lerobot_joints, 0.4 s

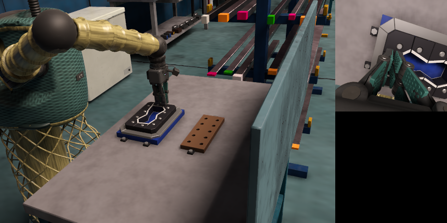R joints 121 32 60 121 -74 -67 88, 601 -44 78, 1 0 -100, -16 -99 0, 6. Torso joints 579. Base. Camera 1035 -1237 687, -29 84 -47, 95 29 -8
{"j1.pos": 120.8, "j2.pos": 32.5, "j3.pos": 60.2, "j4.pos": 121.0, "j5.pos": -73.8, "j6.pos": -67.2, "j7.pos": 87.9, "grip.pos": 5, "t1.pos": 579.3, "forward.pos": 0.0, "left.pos": 0.0, "turn_left.pos": 0.0}

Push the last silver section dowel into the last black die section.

{"j1.pos": 124.8, "j2.pos": 33.3, "j3.pos": 63.8, "j4.pos": 118.1, "j5.pos": -66.9, "j6.pos": -72.9, "j7.pos": 83.4, "grip.pos": 62, "t1.pos": 580.9, "forward.pos": -0.1, "left.pos": 0.0, "turn_left.pos": 0.0}
